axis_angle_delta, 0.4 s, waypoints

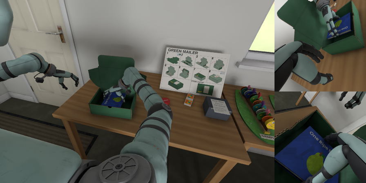R 606 8 816, 0 4 -100, -7 100 4, 81, tips 14 -20 98, 18 99 98, 4 99 99. L 549 233 904, 14 -6 -99, -69 71 -14, 40, tips 13 -13 104, 18 -65 105, 4 -65 105. Base. Camera 42 -263 1323, 79 19 -58, 26 -97 3

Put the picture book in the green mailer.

right position: 0.0 0.0 -4.2; rotation: -0.40 -0.75 -0.53 0.1; thumb: -0.1 2.3 0.7; index: -0.1 -2.2 0.6; middle: 0.0 -1.1 0.2
left position: 0.0 0.0 0.0; gripper: 4.0; thumb: 0.0 0.0 0.0; index: 0.0 0.0 0.0; middle: 0.0 0.0 0.0
